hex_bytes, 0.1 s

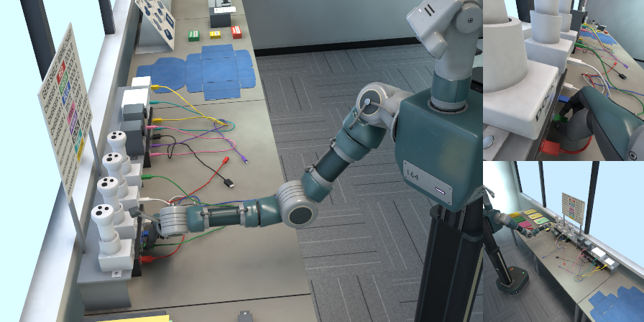R -323 1128 1234, -45 89 0, -1 0 100, 3, tips 18 33 124, 16 59 125, 7 45 62, -10 43 56, -22 42 51. Base. Camera 1168, -3 57 82, 100 5 0

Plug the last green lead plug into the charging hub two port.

800800800800800800FFF800800800800800800800800800800800800800800800800800800
